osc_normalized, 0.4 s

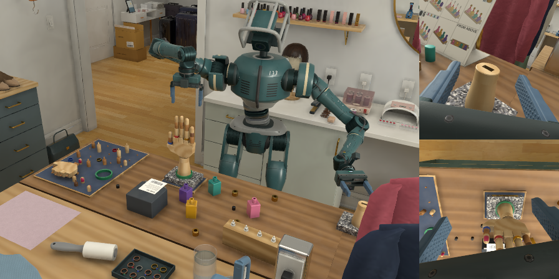R 400 -282 320, 0 0 -100, 0 100 0, 110. L 629 452 127, 96 27 -3, 27 -96 -1, 76. Base. Camera 1989 158 960, -88 -18 -45, -22 97 3

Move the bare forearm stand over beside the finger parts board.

[0.000, 0.000, 0.000, 0.000, 0.000, 0.000, -1.00, 0.218, 0.064, -0.126, 0.000, -0.002, -0.014, -0.24, 0.000, 0.000, 0.000]
